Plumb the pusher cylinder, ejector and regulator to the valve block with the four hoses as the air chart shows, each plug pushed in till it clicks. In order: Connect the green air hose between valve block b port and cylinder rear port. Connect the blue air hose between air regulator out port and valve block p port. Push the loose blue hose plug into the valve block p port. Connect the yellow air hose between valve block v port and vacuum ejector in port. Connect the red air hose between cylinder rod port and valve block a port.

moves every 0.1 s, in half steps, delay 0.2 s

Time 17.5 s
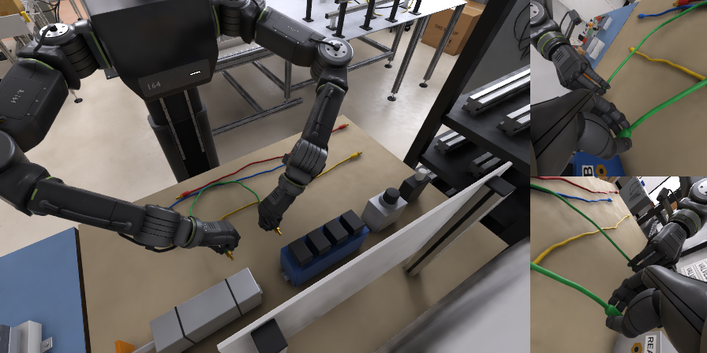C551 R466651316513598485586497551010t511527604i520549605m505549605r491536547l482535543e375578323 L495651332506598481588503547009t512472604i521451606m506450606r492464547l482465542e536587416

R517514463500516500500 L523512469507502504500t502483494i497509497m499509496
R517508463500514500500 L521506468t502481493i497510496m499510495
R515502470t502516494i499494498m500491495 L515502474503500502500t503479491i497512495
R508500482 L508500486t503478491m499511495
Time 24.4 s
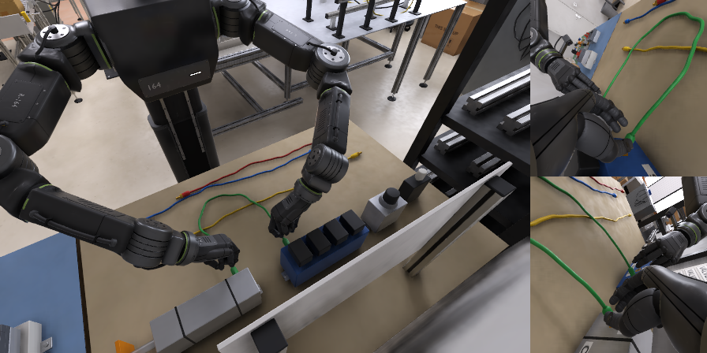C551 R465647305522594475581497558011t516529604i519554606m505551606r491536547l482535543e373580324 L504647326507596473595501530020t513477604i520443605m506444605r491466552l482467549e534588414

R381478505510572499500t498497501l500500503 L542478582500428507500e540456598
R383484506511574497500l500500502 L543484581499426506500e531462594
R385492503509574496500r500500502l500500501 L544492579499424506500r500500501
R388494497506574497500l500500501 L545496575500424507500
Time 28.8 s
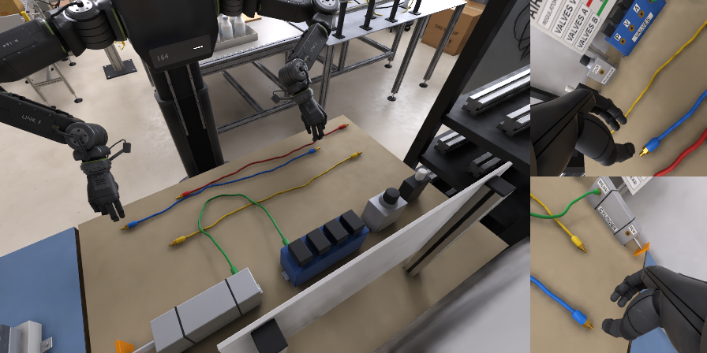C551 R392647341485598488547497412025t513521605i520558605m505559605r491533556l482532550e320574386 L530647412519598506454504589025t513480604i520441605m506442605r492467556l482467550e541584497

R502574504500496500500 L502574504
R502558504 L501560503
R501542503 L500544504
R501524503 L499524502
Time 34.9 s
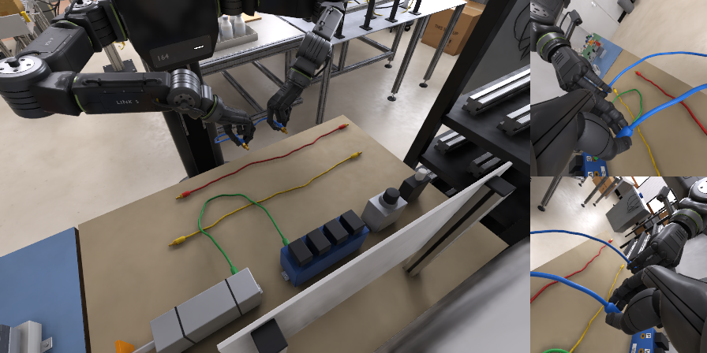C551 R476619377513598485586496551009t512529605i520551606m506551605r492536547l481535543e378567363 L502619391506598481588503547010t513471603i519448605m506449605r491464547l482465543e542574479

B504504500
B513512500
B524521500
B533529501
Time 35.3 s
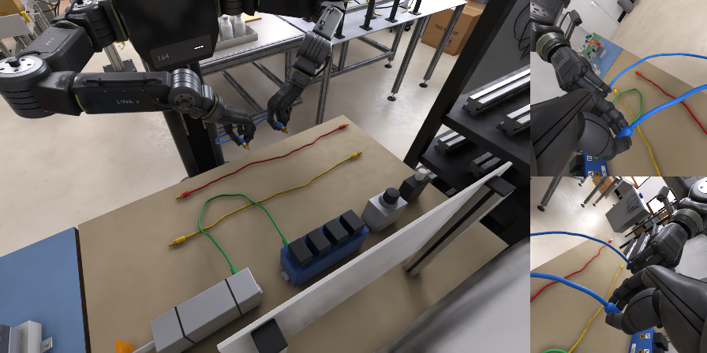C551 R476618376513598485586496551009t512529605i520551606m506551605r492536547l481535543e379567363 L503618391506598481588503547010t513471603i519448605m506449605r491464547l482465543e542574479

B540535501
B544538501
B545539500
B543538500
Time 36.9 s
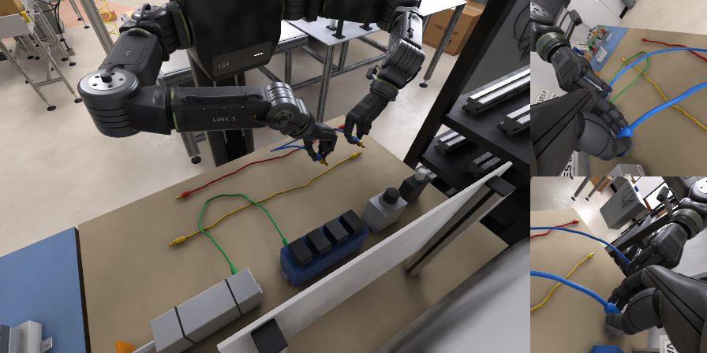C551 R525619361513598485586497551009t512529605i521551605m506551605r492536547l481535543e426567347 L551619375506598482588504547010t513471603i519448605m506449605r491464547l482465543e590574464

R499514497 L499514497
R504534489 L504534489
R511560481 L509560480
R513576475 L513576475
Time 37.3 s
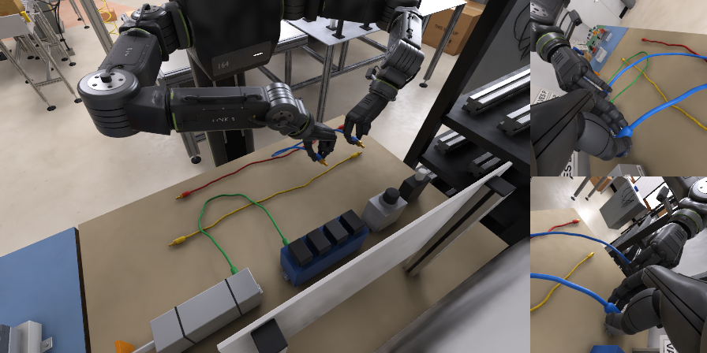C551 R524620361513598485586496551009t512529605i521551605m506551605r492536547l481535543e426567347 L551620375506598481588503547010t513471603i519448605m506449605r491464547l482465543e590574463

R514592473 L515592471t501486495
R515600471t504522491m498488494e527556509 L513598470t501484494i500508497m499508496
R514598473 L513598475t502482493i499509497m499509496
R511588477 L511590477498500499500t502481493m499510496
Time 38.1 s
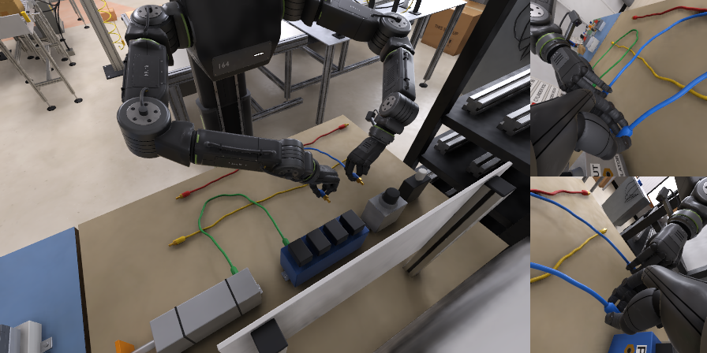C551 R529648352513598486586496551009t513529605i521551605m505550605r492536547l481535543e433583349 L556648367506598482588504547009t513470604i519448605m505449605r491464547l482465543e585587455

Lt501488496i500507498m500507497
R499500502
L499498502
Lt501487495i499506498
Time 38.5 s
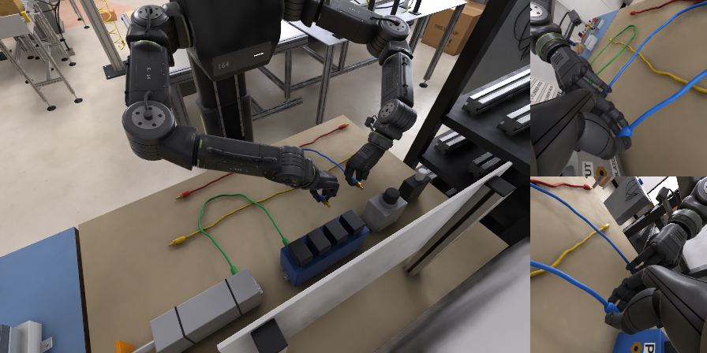C551 R529651351513598485586496551009t513529605i521551605m505550605r492536547l481535543e434586350 L556651366506598481588504547009t513471604i520448605m505449605r491464547l482465543e584589454

R499500497 L501500498
R501508487500502500500 L510508492500498500500
R505512475500504500500 L516512484500496500500
R511514465500506500500 L525514473500492500500
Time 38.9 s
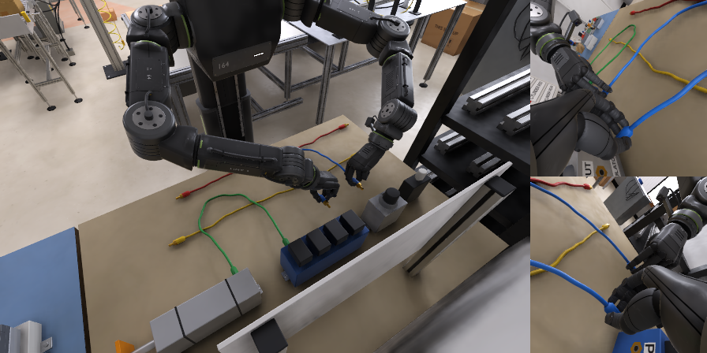C551 R530651351513598485586496551009t513529605i521551605m505550605r492536547l481535543e434586350 L556651366506598481588504547010t513471604i520449605m505449605r491464547l482465543e584589454

R514510460500506500500 L525510466500492500500
R514506464 L521506468t502486495
R511502474 L514502476t502483493i498507497m500508496
Lt503481493i498509497m500509496
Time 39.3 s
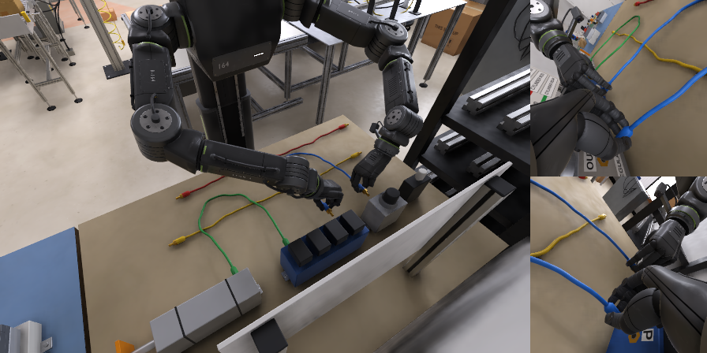C551 R532653345512598485587497549009t513529605i521551605m505550605r492536547l481535543e437588351 L560653361506598482587504550010t513471604i520449605m505449605r491464547l482465543e583590450

R502498497 L501498494t502486495i499506498m499507497
Lt502487495
Rt502522490m500490495
hold
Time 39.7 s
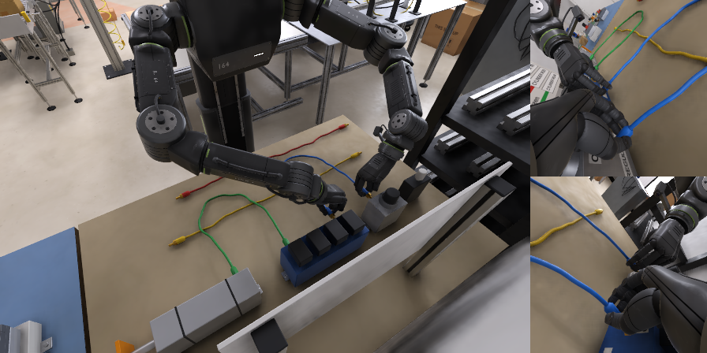C551 R533654342512598485588496548009t513529605i521551605m505550605r492536547l481535543e439590352 L562654359506598482586504550009t513471604i520448605m505449605r491464547l482465543e581591447

hold
R499498497 L498498499
R502496492 L501498494
R503496490 L502496492
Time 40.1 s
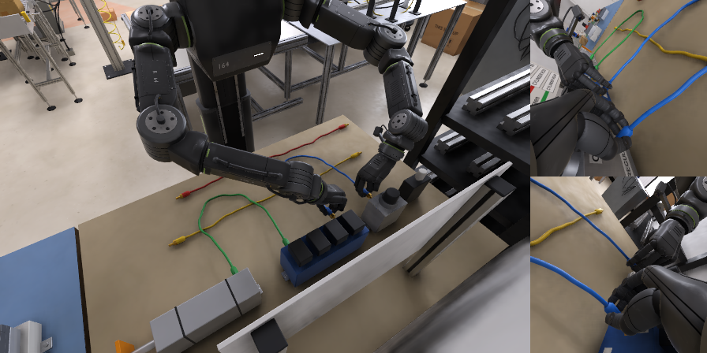C551 R533654342512598485588497548009t513529604i521551605m505550605r492536547l481535543e439590352 L562654358506598482586504550010t513471604i520448605m504449605r491464547l482465543e581591447

R503498490 L503498490
R504498493498500499500 L505498491498502499500
R504498493497500498500 L504498493497506498500
R503498495 L502498497497506498500
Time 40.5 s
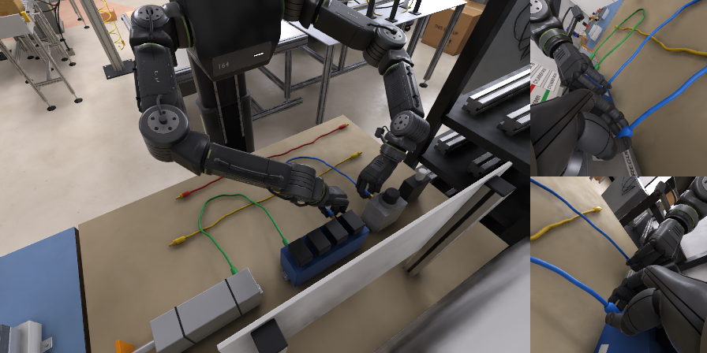C551 R534653340512598485588497548009t513529604i521551605m505551605r492536547l481535543e440590352 L563653357506598482586504550010t513471604i520448605m504449605r491464547l482465543e580591446

L501498498
L501500498
hold
Lt500485495i498508497
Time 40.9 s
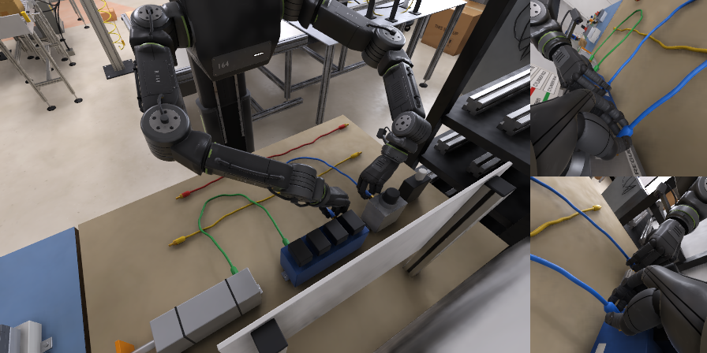C551 R534653340513598484587497548009t514529604i521551605m506550605r492536547l481535543e441590352 L563653356507598480588504548009t514471604i520448605m504449605r491464547l482465543e580592445

Lt500483493i498509496m500508496
R500500496t502526489i497487495m499488494 L501500498498500499500t501477489i498513495m500511494
R502500489497498498500t502527488i497486494m499487493 L507500492497502498500t502476489m500512494
R503500483495496497500 L511500490495504497500i498513495
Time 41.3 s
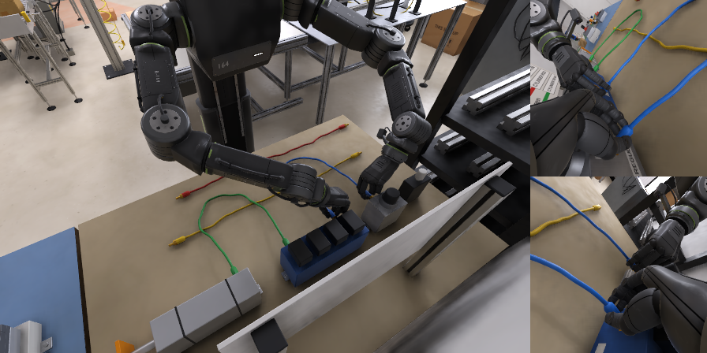C551 R534653340513598484587497548009t514529604i521551606m506550605r492536547l481535543e441590352 L563653356507598480588504548009t514470604i519448605m505449604r491464547l482465543e580592445

R502500480493496496500e508500502 L513500487495506497500t501477489i498514495
R502502485495496497500e508500502
R501500491498500499500e504496500 L504500493499500497500
R501498494502504501500 L502500497503496499500
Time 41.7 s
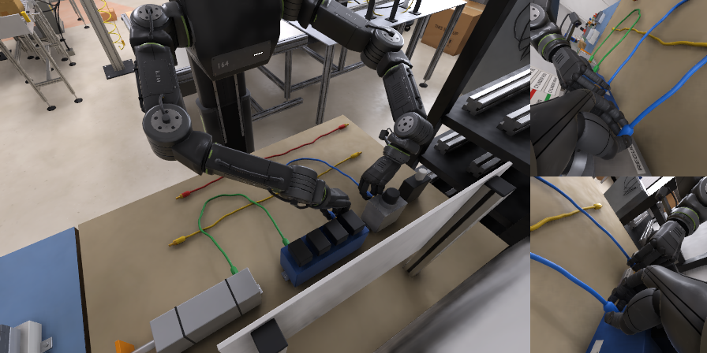C551 R535653338514597482586497550009t514529604i522551605m506550604r492536547l481535543e442591353 L564653355507597478589504545008t514470603i521448605m506449604r491464547l482465543e579593444

L501500498
L501500498
hold
hold
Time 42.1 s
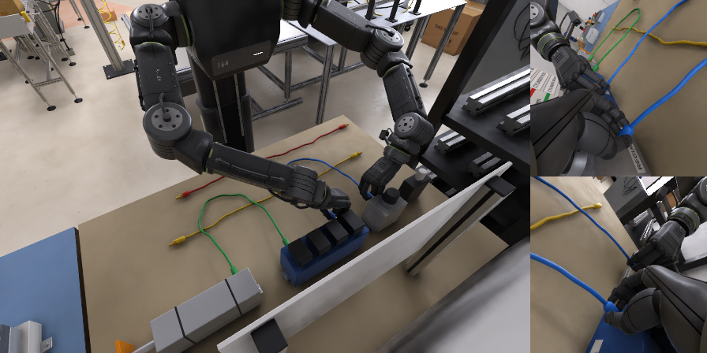C551 R535653338514597482587497550009t515530604i522551605m506550604r492536547l482535543e442590353 L564653355507597479589503546008t514470603i521448605m506449604r491464547l482465543e579592443

R500500500500500500500 L500500500
hold
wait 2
R499498502 L499498502
Rt500527487m498488494
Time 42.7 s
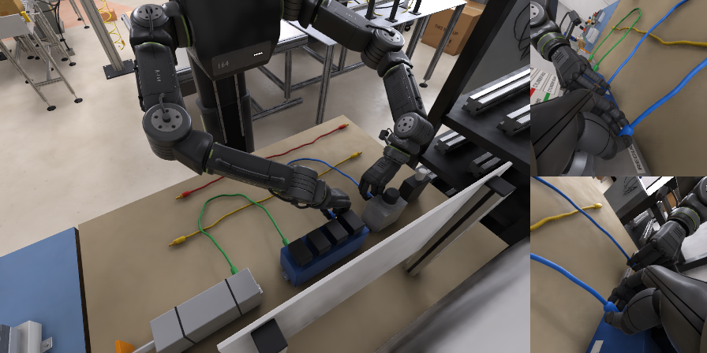C551 R535653339514597482587497550009t514529605i522551605m506550604r492536547l482535543e442590353 L564653355508597479589503546008t514470603i521448605m506449604r491464547l482465543e579592444

hold
hold
Rt501522491i497489496m500490495 L500500500t500481492i497511496m499510496
Rt500509498i499496499m500496499 Lt500492498i499504499m500504499
Rt500499500i500501500m500501500 Lt500501500i500499500m500499500
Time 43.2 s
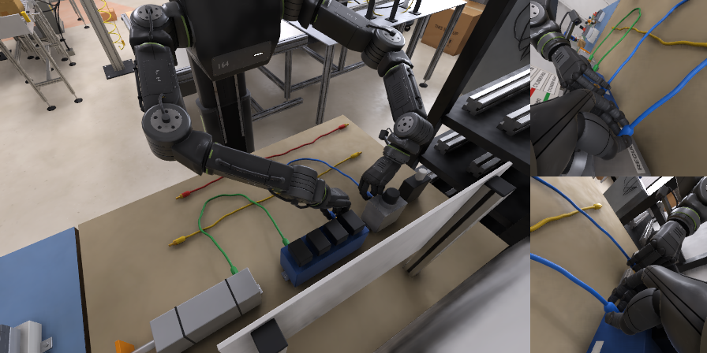C551 R535653339514597482587497550009t513529604i521551605m505550604r492536547l482535543e442590352 L564653355508597479589503546008t514470603i521448605m505449604r491464547l482465543e579592444

R498500499t500499500 Lt500501500
R498500499t500499500i500502500m500502500 Lt500501500i500498500m500499500
Rt500499500i500502500m500502500 Lt500502500i500498500m500498500
Rt500495499i500505500m500505500r500500501l500500501 Lt500505500i500495500m500495500r500500501l500500501
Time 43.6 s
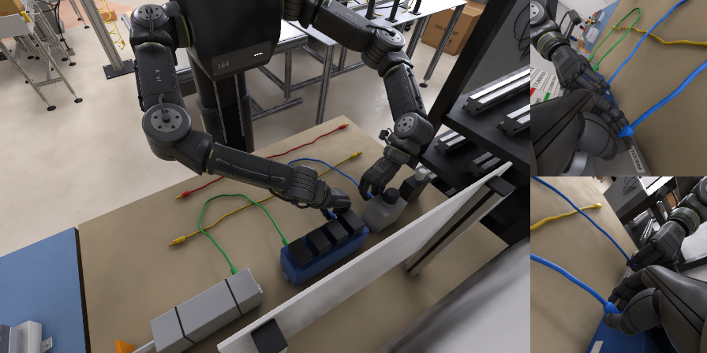C551 R535653339514597482587497550013t514527605i521553605m505552605r492536547l482535543e442590352 L564654355508597479589503546012t514472604i521447605m506448605r491464547l482465543e579592444

Rt499493499m500505500r500500503l500498503 Lt499506500i500497500m500495500r500502503l500502503
Rt499495500i499503500r500499504l501497504 L497498501i499498500m500497500r500502504
Rt499498500r500498508l500498505 Lr500502508l500502506
Rr500499507l500499504 Lr500501507
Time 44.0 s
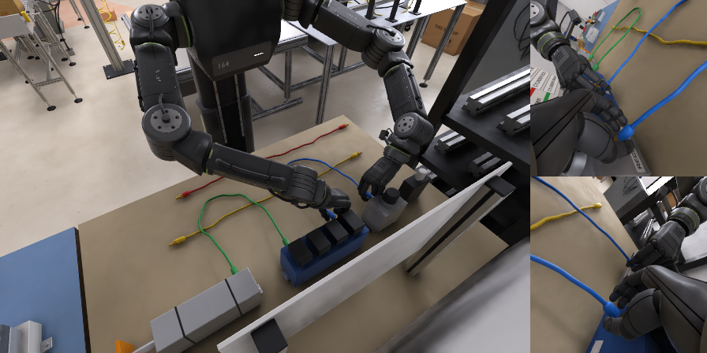C551 R535653339514597482587497550023t513522604i521557605m505557605r492535549l482534544e442590352 L565654355508597478589503546022t514477604i521443605m506443605r492465549l482466545e579592444

R497500505503502502500r500500507l500499505 L492500505503498502500r500500507l501500505
R494502510506502501500r499500505l501500505 L489502510505496503500r500499505
R494502510506502501500l500501505 L489502510505494503500l501500500
Rr500500501l500501501 Lr500500499l500500499
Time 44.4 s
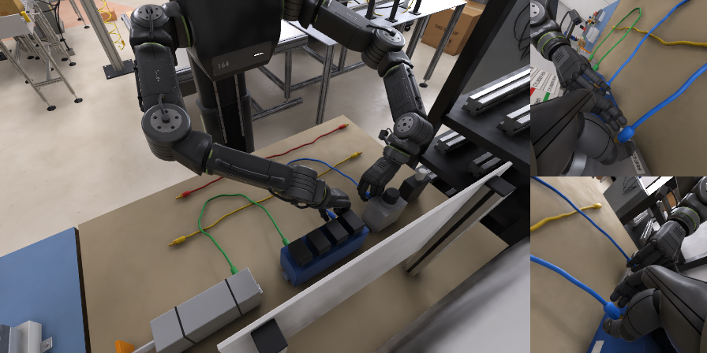C551 R535654339514598483587496549024t513521604i520558605m505558605r492534557l482532550e442590352 L564654355507598479588503547023t513478604i520442605m506442605r492467557l482467551e579592444

Rr500500499l500501498 L495498504502498501500
Rl500500497
Rr500500498 L499498502r500500498
hold
Rr500500498
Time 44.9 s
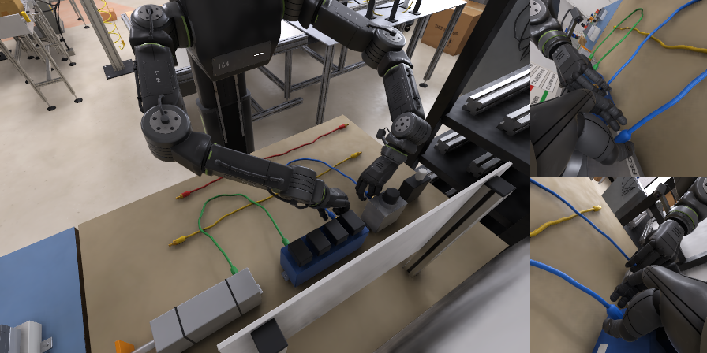C551 R534654340513598485587496549024t513521604i520558605m505558605r491533558l482533551e441590352 L563654356507598482587503549023t513478604i520442605m506442605r492466557l482467550e579592445

R498502503501500503500 L498502499r500500499
R500502504 L498502499499500502500
Rr500500499
R499500502
hold
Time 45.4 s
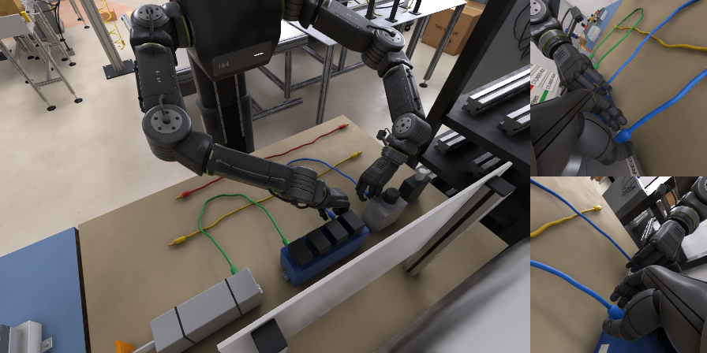C551 R534654340512598485587496549024t513521604i520558605m505558605r491533556l482533550e442590353 L563654356506598481587504549023t513478604i520442605m506442605r492466556l482467550e579592444

hold
Rt500502500i500497500m500499501 Lt499499500i500502500m500502500
Rt500505500i500494500m500496501 Lt499497500i500505500m500504500
Li500505500m500504500
Rt500504500i500494500m500494500 Lt500497500i500505500m500504500
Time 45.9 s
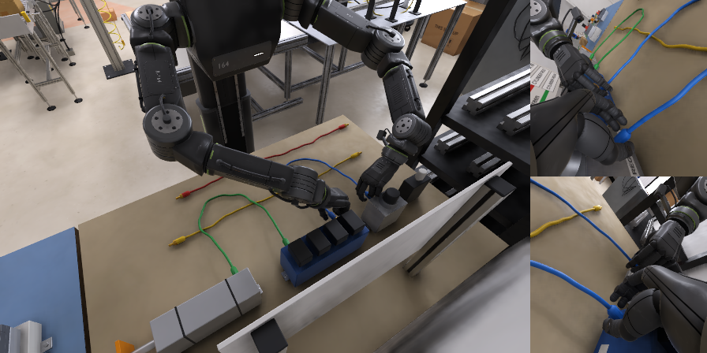C551 R535654340512598485587497549022t513522604i520556606m505557605r491533556l482533550e442590353 L563655356506598481587504549022t513478604i520443605m506443605r492466556l482467550e579593444

Rt500504500i500494500m500494500 Lt500497500i500505500m500504500
Rt500502500i500494500m500494500 Li500505500m500505500
Rt500499500i499495500m500499500 Lt500502500i500506500m500505500
Rt501517495i498492497m500492496r500500499l500500499 Lt500495499i499504499m500502499
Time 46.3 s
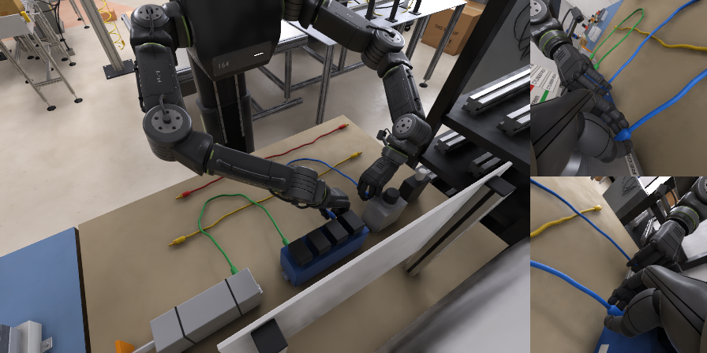C551 R535654340512598485587497549012t513526605i521549606m505551606r491533556l482533550e442590353 L563655356506598481587504549013t513475604i520450606m506449605r492466556l482467550e579593444

Rt504533483i496485492m499484490r500500497l501500498 Lt503476491i497511495m499509495r500500498l500500499
Rt506539477i496481489m499481488 L499500502t506461479i496518490m498516490l500500498
Rt507540474i496479488m499480487l501500498 Lt507458473i496522488m498519488r500500497l501500498
R499500495497498498500t507540474i496477487m499478486r500500498l501500498 L501498498497504498500t507460474l501500498
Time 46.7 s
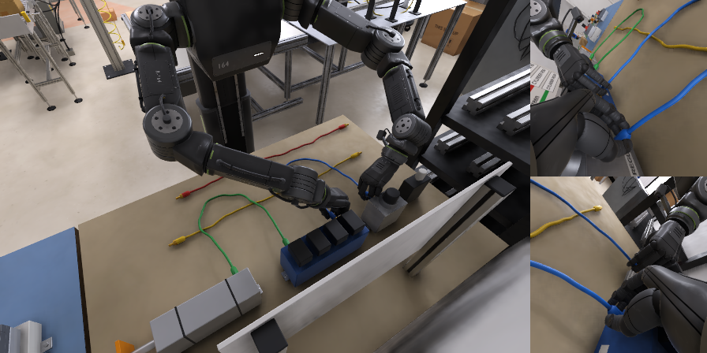C551 R535654340512598485587497549008t513528604i519548605m505550605r491533554l482533549e442590353 L563655356506598481587504549009t512473604i519452605m506451605r492466555l482467549e579593444

R499498490491494495500t506539474r500500498 L505498496493508496500t507460474i496523488m496520488r500500498l501500498
R500498484490490494500t506541473i495475487m499477486r500500498l500500498 L510498492490512494500r500500498l500500498
R502498480488488493500 L513498487488512493500r500500498l500500498
R504500477488488493500t506541472m498476486r500500498l500500498 L515500483488512493500
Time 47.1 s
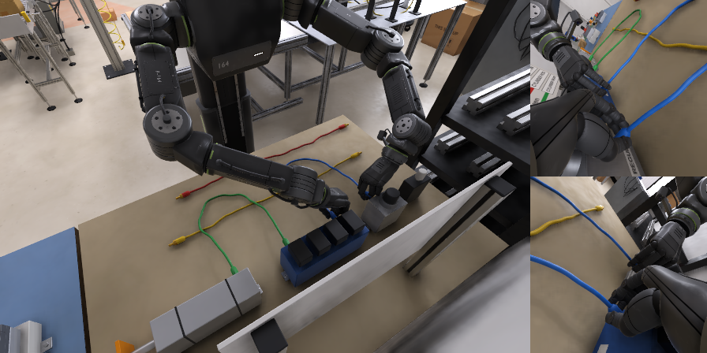C551 R535655340514598483586497551007t514530604i521548605m506550605r492533552l483533547e442591353 L563655356506598479589504546008t513472603i520452605m506451604r492466552l483467547e579593444

R505500475488490493500 L516500481488510493500t505461475i494524487m498521487r500500498l500499498
R506502474491492492500i493474486m498475485r500501498l501501498 L516502481490508494500
R506502474491492492500 L517502480490506497500
R506502474 L517502480492506498500r500499498l500499499
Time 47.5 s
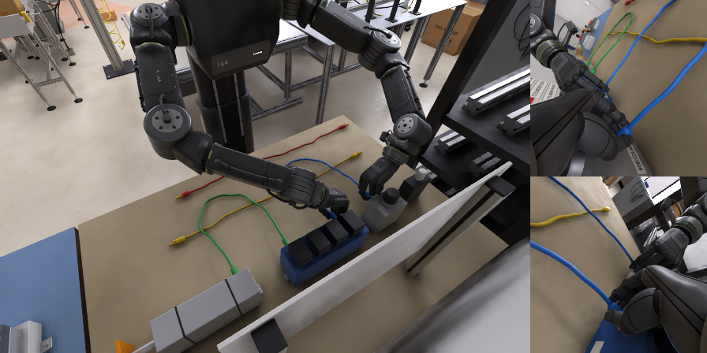C551 R535654339518596479582497557007t516531603i522550606m506551606r492533550l482533545e442592353 L564654355508596473592504539008t516471603i521450606m506450605r492467550l482466545e578594443

R506502478493496496500 L516502481492504498500
Ri492473486r500501499l500501499 L514504485
hold
R506502478
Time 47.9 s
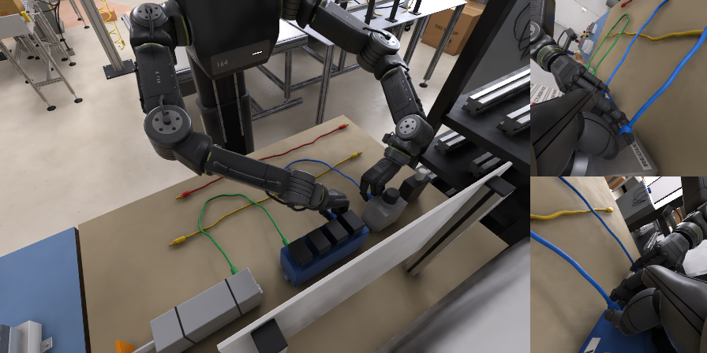C551 R535654338522595477579497561007t517532603i522550606m506551606r492534549l482534544e442593354 L565654354507595468594504535007t518470603i522449606m506450605r492466548l482465543e577595443

Lt501463475i493526487r500499499
Rt503539473r500501499
hold
R504502481 L511502490
R502500489 L505502496
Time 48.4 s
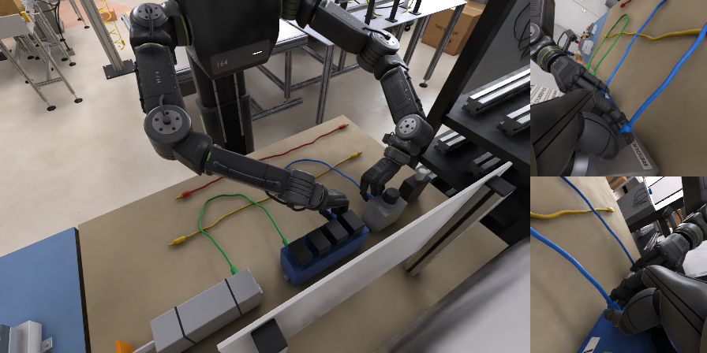C551 R535654338522595476579497561006t517532603i523550607m506551607r492535548l482535543e442593354 L565654354508594468594504535007t519469603i521449606m506450605r492465547l482465543e577595443

R499500497 L501500503
R497498505 L495500509
R495498509 L493498512
hold
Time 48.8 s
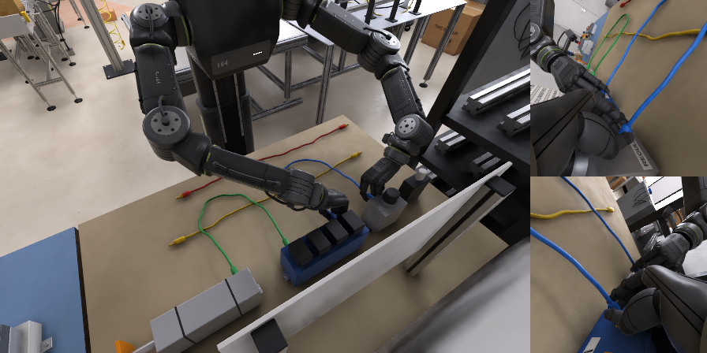C551 R535654338522595476579497561006t517532603i522550606m506551607r492536547l482535543e441593353 L565654354508594467594504535007t518469603i521449606m505450605r492465547l482465543e578595444

hold
hold
hold
Rt504535478i493476488m498476486r499501499l500500499
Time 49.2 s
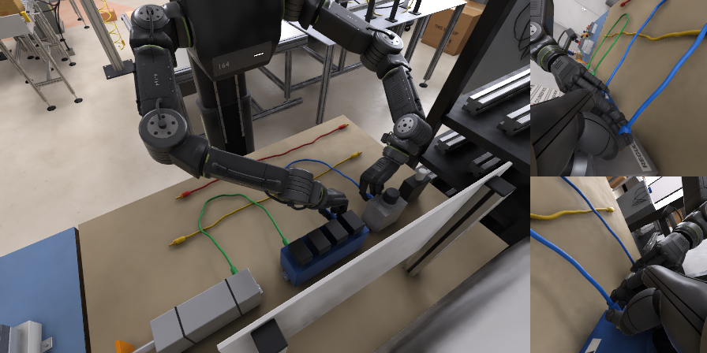C551 R535655338522594476580497560006t515532603i522549606m505551607r492536547l482535543e439592352 L565654354508594467593504535007t517469603i520449606m505450605r492465547l482465543e579595446

Rt502530484i494479491m498479489
R495496504 Lt505463474r499499500
R496494507t504536478i493476488m498476486
Rt505540473i492474486m497474484l500500501
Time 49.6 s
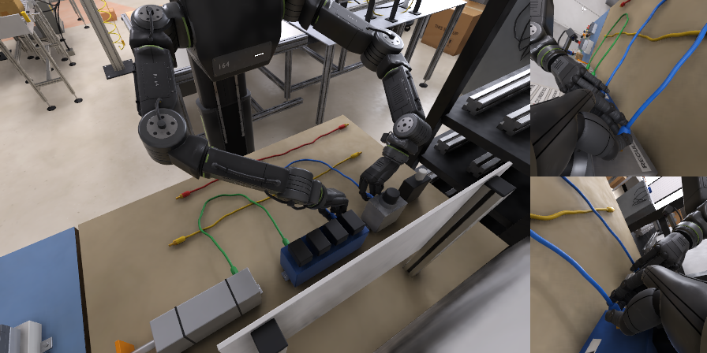C551 R535654339522594476580497560007t515531604i522549606m506551607r491536546l482535542e439592352 L564654354508594467593504535007t516469603i521449606m505450605r492465547l482465543e579595447

Rt506542471
Ri492474486m498474484
hold
hold
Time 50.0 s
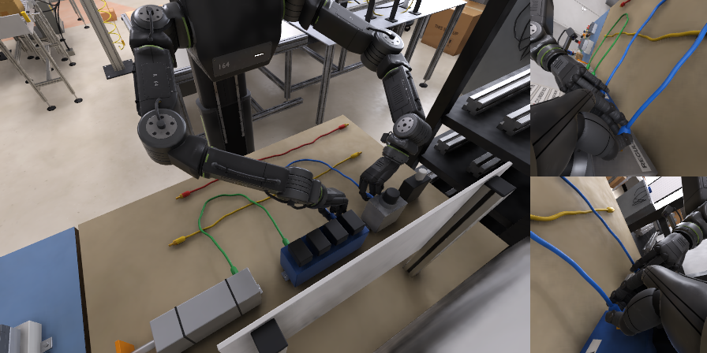C551 R535654339522594476580497560006t514531604i522547606m505550607r491536546l481535543e439592352 L564654354508594467593504535007t516469603i521449606m505450605r491464547l482465543e579595447

R490484508t505540474i493476487m498475485r500500501 L495488513t503475487i497517493m499514493
R484472511t502526486i496487493m499485491r500499503l500500501 L493476519t500495498i499503499m500503499
R467456513500502500500t500503498i499503499m500500497r501498507l501498505e465470484 L493458531500498500500t500501500i499499500m501500500e519476523
R442442515501508498500t500490501i500511500m500507498r500499504e441458479 L495446544500492500500t501502500i499498500m501499499
R409436509501524498500t500487501i499511499m500506497l500499503e408444476 L502442559502474501500t501504501i500497500m501498500
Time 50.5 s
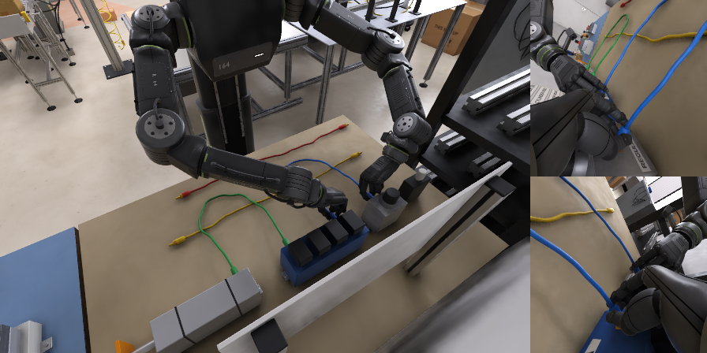C551 R534654339522594475580497560006t513531604i521547606m505551607r491536548l481535543e438591352 L564654355508594467593504535008t515470603i522449606m503449606r491464547l482465543e580594448

R380440506505544499500i498505498m500502498r500500502l500500501 L506450569502456504500t499508501i500493499m500492500r500501503l500501503
R357442506508558498500t500495500i499495496m500497498l500500501 L508458577501440505500t498508501i499493499m501493500
R343440509510566494500i502480497m500498500 L507462583501432505500t497506501i499496499r501502504
R485488514499500497500t500494500i502473499m500505500r500500502l500500501 L482492499499512497500t498504501r500501504l501502503 B500500500
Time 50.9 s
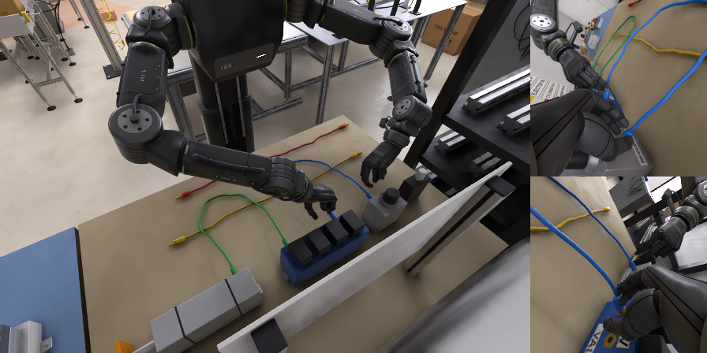C551 R524649337518594472587498549035t513521604i517577606m505560605r491535552l482533547e425584348 L567646362511595470588504547014t516473603i521446606m505447605r491464548l482466544e586588458

Ri503470498m500505501l500500501 L475504471498534496500r500501504l501501503
Ri504468497 Lr500500504
Ri504465497r500499501l501500501 Lr500500502
R482478515i503463496 Ll500500501
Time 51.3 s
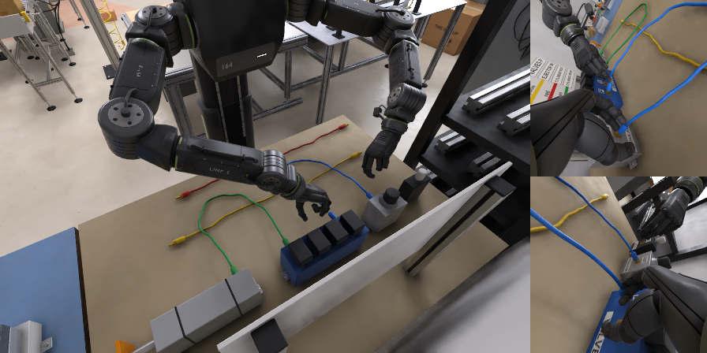C551 R521650337512594468591502540046t513516604i515586603m505563605r492534555l482533549e423582348 L568644367514595471583504555025t513480604i520442605m505442605r492466553l482468548e588586463

R484478516i502460496
R483480513i502458495
R484482511i501457494 Lt499500500
R482484510i501457492
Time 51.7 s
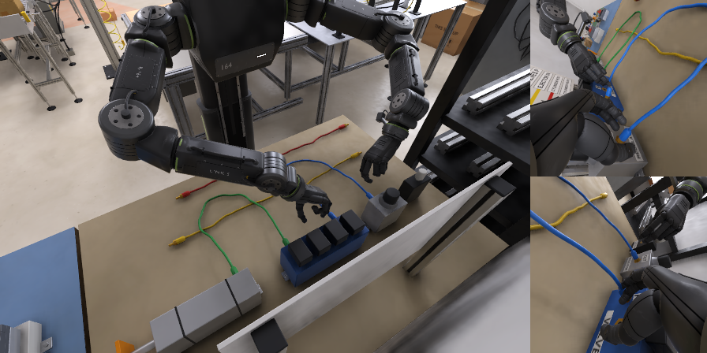C551 R521650336513594469592501540047t513514604i517583604m505564605r492534556l482533550e424582348 L567645365512595470586505551026t513480604i520442605m505442605r492466555l482467550e587586461

R482484510i500457491
R482484510
R484486511i499460490
Rm500505501
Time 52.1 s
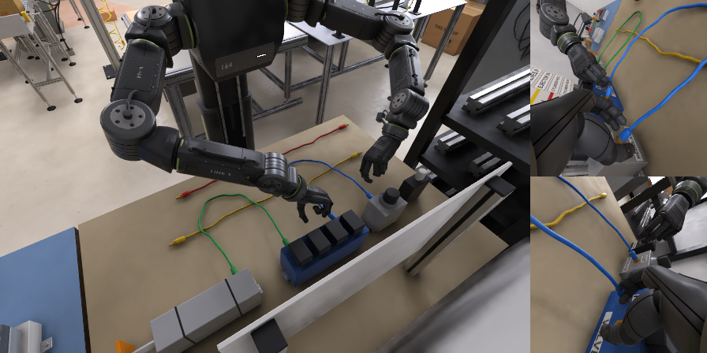C551 R522650336514594469591500541044t513514604i519577606m505564605r492534556l482533550e424583348 L567645365512595470586505551026t512480604i520442605m505442605r492466555l482467550e587586460

R504502500i501501500 B498499501
Ri503520508 B491492502
Ri503524508 B481483501
Ri501519505 B474476501
